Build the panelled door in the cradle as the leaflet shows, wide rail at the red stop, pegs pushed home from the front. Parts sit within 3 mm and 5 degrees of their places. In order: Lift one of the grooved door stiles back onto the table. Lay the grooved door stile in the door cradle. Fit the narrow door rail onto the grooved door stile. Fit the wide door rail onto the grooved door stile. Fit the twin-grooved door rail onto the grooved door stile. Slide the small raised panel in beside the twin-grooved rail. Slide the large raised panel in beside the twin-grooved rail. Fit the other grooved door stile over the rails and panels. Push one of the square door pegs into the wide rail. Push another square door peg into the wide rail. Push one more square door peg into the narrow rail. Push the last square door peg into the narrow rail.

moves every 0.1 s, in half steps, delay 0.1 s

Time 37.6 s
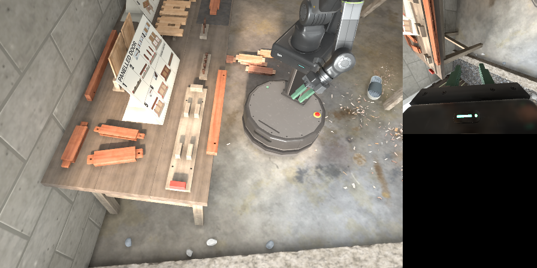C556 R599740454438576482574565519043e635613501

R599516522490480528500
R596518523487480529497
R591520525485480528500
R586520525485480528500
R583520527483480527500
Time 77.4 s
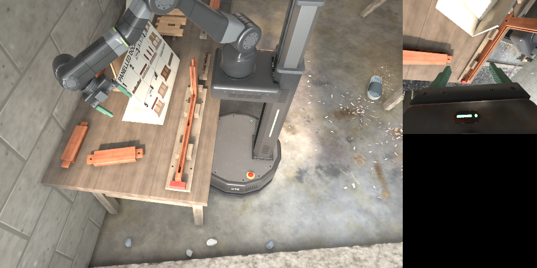C556 R421710421552585505573452549092e466614448

R495518488518524500500
R491522486518528500500
R491522486520530501500
R494522486520530501500
R492522485520530501500
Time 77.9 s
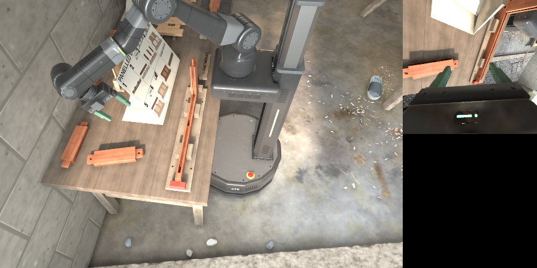C556 R419716418553585507582447522092e463619445

R492524485520532501500
R492524485521532502500
R494524486521530502500
R492522485520530501500
R493522487520530501500
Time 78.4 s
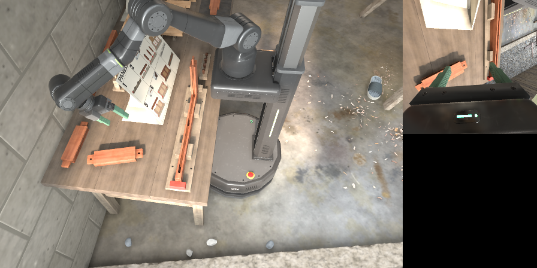C556 R416723413554584508584447488092e460627441

R493522487520530501500
R494524486520530501500
R494524486520530501500
R494524486521530502500
R496524487521530502500
